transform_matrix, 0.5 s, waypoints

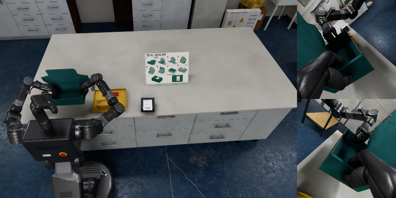R 494 -92 162, 1 20 -98, 0 98 20, 3, tips 14 36 124, 21 54 125, 3 55 125, -13 55 122, -29 57 110. L 495 156 161, -1 -20 -98, 1 98 -20, 3, tips 16 -35 124, 23 -53 125, 4 -54 125, -13 -54 121, -27 -57 109. Base. Camera -705 -553 1466, 65 -5 -76, -7 -100 0
right matrix: -1.000 -0.004 0.006 0.494 -0.002 0.979 0.205 -0.092 -0.007 0.205 -0.979 0.162; gripper: 0.003; thumb: 0.014 0.036 0.124; index: 0.021 0.054 0.125; middle: 0.003 0.055 0.125; ring: -0.013 0.055 0.122; little: -0.029 0.057 0.110
left matrix: -1.000 0.009 -0.005 0.495 0.010 0.979 -0.204 0.156 0.003 -0.204 -0.979 0.161; gripper: 0.003; thumb: 0.016 -0.035 0.124; index: 0.023 -0.053 0.125; middle: 0.004 -0.054 0.125; ring: -0.013 -0.054 0.121; little: -0.027 -0.057 0.109
base: 0.000 0.000 0.000

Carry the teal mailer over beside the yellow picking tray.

right matrix: -1.000 0.008 0.009 0.494 0.010 0.977 0.211 -0.093 -0.007 0.211 -0.977 0.162; gripper: 0.000; thumb: 0.019 0.075 0.103; index: 0.019 0.030 0.112; middle: 0.004 0.044 0.119; ring: -0.012 0.048 0.118; little: -0.027 0.051 0.108
left matrix: -1.000 0.000 -0.002 0.495 0.001 0.978 -0.207 0.156 0.002 -0.207 -0.978 0.161; gripper: 0.000; thumb: 0.020 -0.071 0.105; index: 0.020 -0.034 0.115; middle: 0.005 -0.042 0.118; ring: -0.011 -0.042 0.115; little: -0.027 -0.054 0.108
base: 0.000 0.039 0.001
